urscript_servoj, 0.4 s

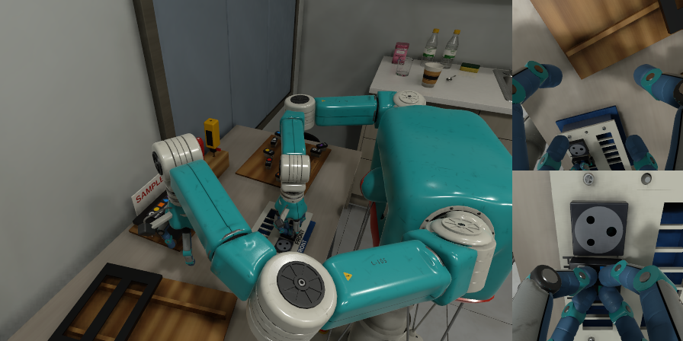R joints 89 15 -75 98 -94 89 -24, 342 49 93, 1 -1 -100, 56 -83 1, 7, tips 0 -10 122, 11 0 122, 0 11 122, -11 0 122. L joints 90 59 -63 84 -81 103 61, 518 275 246, 0 0 -100, 96 26 0, 76, tips 0 45 123, 44 0 123, 0 -45 123, -44 0 123. Torso joints 401. Base. Camera 291 684 757, 18 -79 -59, -98 -22 0
servoj([1.5587, 0.2620, -1.3060, 1.7084, -1.6441, 1.5601, -0.4167]) # right
rq_move(240) # right
set_thumb([0.000, -0.010, 0.122]) # right
set_index([0.011, 0.000, 0.122]) # right
set_middle([0.000, 0.011, 0.122]) # right
set_ring([-0.011, 0.000, 0.122]) # right
servoj([1.5622, 1.0366, -1.1065, 1.4717, -1.4200, 1.7902, 1.0630]) # left
rq_move(101) # left
set_thumb([0.000, 0.045, 0.123]) # left
set_index([0.044, 0.000, 0.123]) # left
set_middle([0.000, -0.045, 0.123]) # left
set_ring([-0.044, 0.000, 0.123]) # left
set_torso([0.401])
set_base([0.000, 0.000, 0.0000])

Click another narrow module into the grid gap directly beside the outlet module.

servoj([1.5408, 0.2566, -1.3254, 1.7026, -1.6651, 1.5438, -0.4209]) # right
rq_move(235) # right
set_thumb([0.000, -0.012, 0.123]) # right
set_index([0.012, 0.000, 0.123]) # right
set_middle([0.000, 0.012, 0.123]) # right
set_ring([-0.011, 0.000, 0.123]) # right
rq_move(100) # left
set_thumb([0.000, 0.044, 0.123]) # left
set_ring([-0.045, 0.000, 0.123]) # left
